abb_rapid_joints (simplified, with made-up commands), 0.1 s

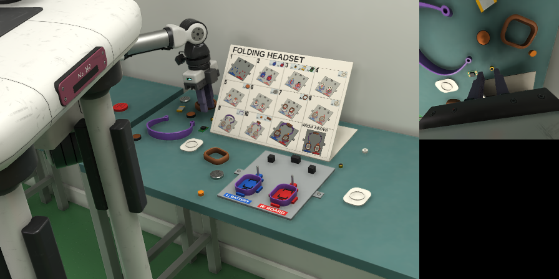R joints -35 93 92 84 82 86 59, 810 -94 787, -4 -9 -100, 95 -31 -1, 23. Torso joints 524. Base. Camera -642 -601 1546, 82 29 -49, 27 -96 -10
MoveAbsJ [-34.6,92.9,92.4,83.8,81.8,85.7,59.1], v10, fine, tool0;
g_MoveTo 22.8;
Set_torso [523.8];
Set_base [0.0,0.0,0.0];

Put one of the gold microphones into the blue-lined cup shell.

MoveAbsJ [-33.5,91.6,93.5,82.6,83.2,84.3,61.3], v150, fine, tool0;
Set_base [-0.1,0.0,0.0];
